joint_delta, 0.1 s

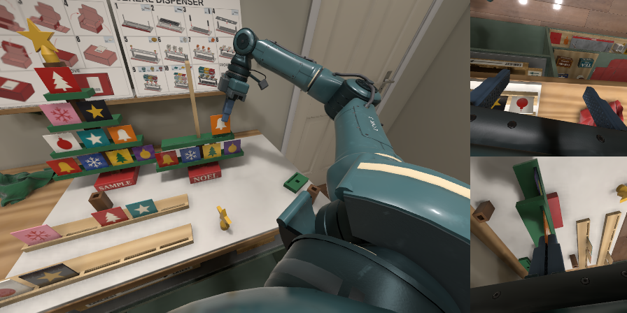R joints 114 68 -93 84 112 -97 -43, 474 -379 239, 14 31 -94, -90 43 1, 1. L joints 73 84 -54 136 91 -95 21, 342 314 145, 25 -1 -97, 49 86 12, 110. Torso joints 297. Base. Head -44 36. Camera 92 -60 440, 58 -56 -59, -69 -72 0

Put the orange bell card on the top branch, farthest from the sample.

R496502499504496506493499
